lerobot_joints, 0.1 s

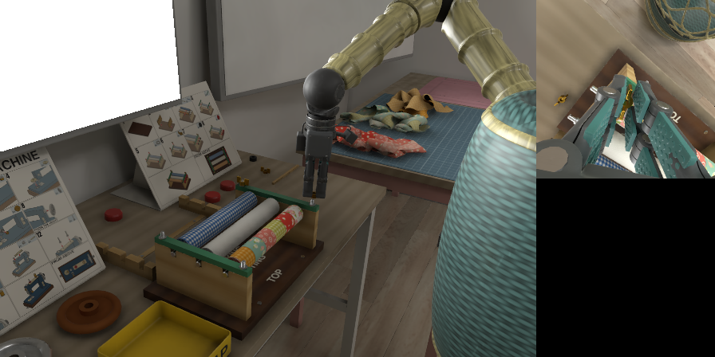R joints 129 34 62 131 -67 -67 -126, 510 -46 916, 0 0 -100, -50 87 0, 11. Torso joints 500. Base. Camera 19 851 1394, 52 -75 -41, -81 -58 4
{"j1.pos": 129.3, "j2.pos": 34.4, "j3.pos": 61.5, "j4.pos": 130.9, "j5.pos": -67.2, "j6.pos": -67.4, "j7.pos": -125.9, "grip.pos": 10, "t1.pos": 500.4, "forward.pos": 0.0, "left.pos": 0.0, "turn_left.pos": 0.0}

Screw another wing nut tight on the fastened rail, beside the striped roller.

{"j1.pos": 129.1, "j2.pos": 34.3, "j3.pos": 61.4, "j4.pos": 130.9, "j5.pos": -67.7, "j6.pos": -66.9, "j7.pos": -125.7, "grip.pos": 7, "t1.pos": 500.4, "forward.pos": 0.0, "left.pos": 0.0, "turn_left.pos": 0.0}
